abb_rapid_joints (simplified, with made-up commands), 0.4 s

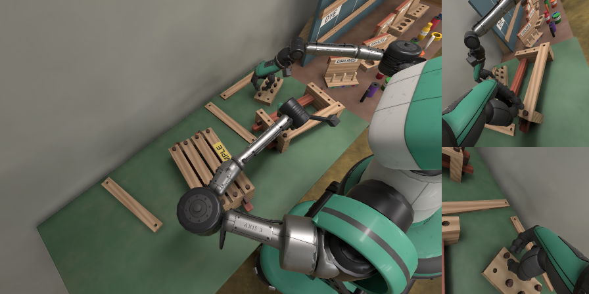R joints 83 54 -76 93 76 -55 8, 606 -195 74, -2 0 -100, 86 52 -2, 15, tips 16 33 123, 23 62 125, 6 65 125, -10 40 65, -21 39 59. L joints 98 36 -82 129 71 -67 38, 369 -54 154, 0 1 -100, -52 85 0, 0, tips 16 -53 118, 25 -49 125, 5 -41 119, -10 -42 57, -21 -41 52. Torso joints 203. Base. Camera 157 421 828, 41 -32 -85, -69 -72 -6
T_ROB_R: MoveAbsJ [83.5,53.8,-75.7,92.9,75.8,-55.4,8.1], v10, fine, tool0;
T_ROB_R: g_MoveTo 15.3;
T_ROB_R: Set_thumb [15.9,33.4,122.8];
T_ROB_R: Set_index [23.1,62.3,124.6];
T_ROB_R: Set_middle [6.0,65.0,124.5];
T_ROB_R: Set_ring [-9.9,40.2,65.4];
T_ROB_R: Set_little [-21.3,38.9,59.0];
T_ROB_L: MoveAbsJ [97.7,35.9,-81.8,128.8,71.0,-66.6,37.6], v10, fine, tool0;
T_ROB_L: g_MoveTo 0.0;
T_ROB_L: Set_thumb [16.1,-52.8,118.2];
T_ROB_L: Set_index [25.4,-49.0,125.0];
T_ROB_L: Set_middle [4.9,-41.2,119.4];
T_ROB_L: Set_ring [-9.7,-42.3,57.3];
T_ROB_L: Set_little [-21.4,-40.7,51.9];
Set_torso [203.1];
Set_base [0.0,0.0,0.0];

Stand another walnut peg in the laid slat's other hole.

T_ROB_R: MoveAbsJ [83.3,53.6,-75.8,92.7,75.4,-54.9,7.8], v10, fine, tool0;
T_ROB_R: g_MoveTo 23.1;
T_ROB_R: Set_thumb [15.2,27.8,124.6];
T_ROB_R: Set_index [23.8,65.8,125.2];
T_ROB_R: Set_middle [6.1,66.3,125.1];
T_ROB_R: Set_ring [-9.9,40.2,66.9];
T_ROB_R: Set_little [-21.3,38.9,60.4];
T_ROB_L: MoveAbsJ [97.7,35.9,-81.8,128.8,71.0,-66.5,37.6], v10, fine, tool0;
T_ROB_L: Set_thumb [11.9,-41.7,121.0];
T_ROB_L: Set_index [28.1,-51.2,126.4];
T_ROB_L: Set_middle [3.9,-49.4,125.1];
T_ROB_L: Set_ring [-9.7,-41.7,59.6];
T_ROB_L: Set_little [-21.3,-40.2,54.6];
